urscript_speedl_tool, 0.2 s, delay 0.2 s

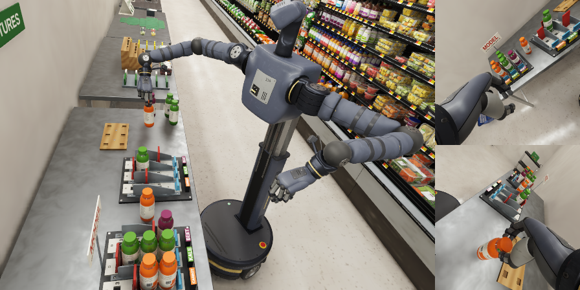R -263 730 1310, 0 100 0, 23 0 -97, 30, tips 15 23 124, 24 69 125, 6 67 125, -10 42 56, -21 41 52. L 300 603 590, 1 100 0, 99 -1 16, 18, tips 15 -30 124, 24 -64 125, 6 -63 125, -10 -41 66, -21 -39 59. Base. Camera 921, 9 59 80, 99 -16 0

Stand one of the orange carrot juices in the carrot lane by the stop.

speedl(in_tool([0.025, 0.107, -0.156, 0.01, 0.00, 0.69]), a=5) # right
rq_move(214) # right
set_thumb([0.000, 0.000, 0.000]) # right
set_index([0.000, 0.000, 0.000]) # right
set_middle([0.000, 0.000, 0.000]) # right
set_ring([0.000, 0.000, 0.000]) # right
set_little([0.000, 0.000, 0.000]) # right
speedl(in_tool([0.000, 0.000, 0.000, 0.00, 0.00, 0.00]), a=5) # left
rq_move(206) # left
set_thumb([0.000, 0.000, 0.000]) # left
set_index([0.000, 0.000, 0.000]) # left
set_middle([0.000, 0.000, 0.000]) # left
set_ring([0.000, 0.000, 0.000]) # left
set_little([0.000, 0.000, 0.000]) # left
set_base([0.000, 0.000, 0.00])
